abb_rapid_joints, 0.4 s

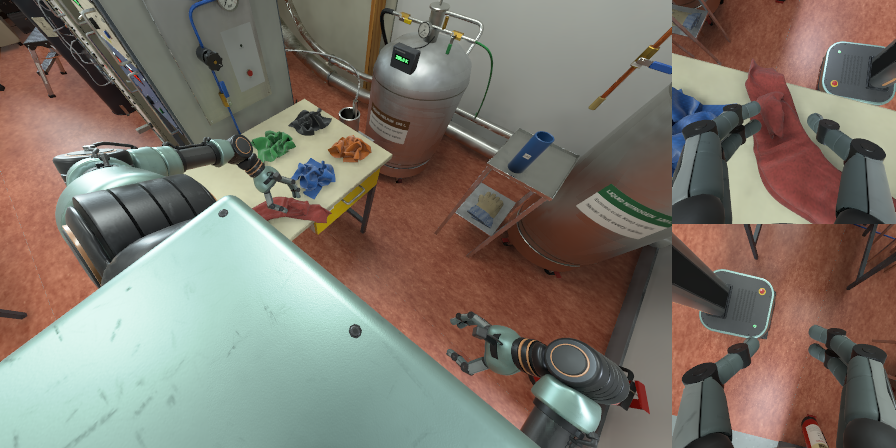R joints -12 6 126 34 -112 -1, 321 -155 892, -5 42 -90, 96 25 7, 55, tips 0 -36 145, 12 35 147, -12 36 147. L joints -26 69 83 113 -61 -20, 360 473 854, 19 -55 -81, -98 -17 -11, 52, tips 0 35 145, 12 -34 146, -12 -34 147. Torso joints 772. Base. Head 40 60. Camera 103 45 1517, 38 32 -87, 64 -77 0
T_ROB_R: MoveAbsJ [-12.4,6.4,126.5,34.4,-112.2,-0.5], vmax, fine, tool0;
T_ROB_R: g_MoveTo 54.7;
T_ROB_R: Set_thumb [0.0,-36.4,145.4];
T_ROB_R: Set_index [11.5,35.0,146.6];
T_ROB_R: Set_middle [-11.5,35.8,147.0];
T_ROB_L: MoveAbsJ [-25.6,68.6,82.8,112.5,-61.0,-19.5], vmax, fine, tool0;
T_ROB_L: g_MoveTo 51.6;
T_ROB_L: Set_thumb [0.0,35.0,145.0];
T_ROB_L: Set_index [11.5,-33.5,146.3];
T_ROB_L: Set_middle [-11.5,-33.8,147.1];
Set_torso [772.2];
Set_base [0.0,0.0,0.0];
Set_head [40.1,59.9];

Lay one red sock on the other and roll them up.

T_ROB_R: g_MoveTo 54.9;
T_ROB_R: Set_thumb [0.0,-36.5,145.4];
T_ROB_R: Set_index [11.5,36.0,147.4];
T_ROB_R: Set_middle [-11.5,34.9,147.0];
T_ROB_L: MoveAbsJ [-25.6,68.3,80.3,113.8,-57.7,-6.9], vmax, fine, tool0;
T_ROB_L: g_MoveTo 51.5;
T_ROB_L: Set_thumb [0.0,35.3,145.1];
T_ROB_L: Set_index [11.5,-34.1,146.5];
Set_base [-0.1,0.0,0.0];
Set_head [40.0,59.9];
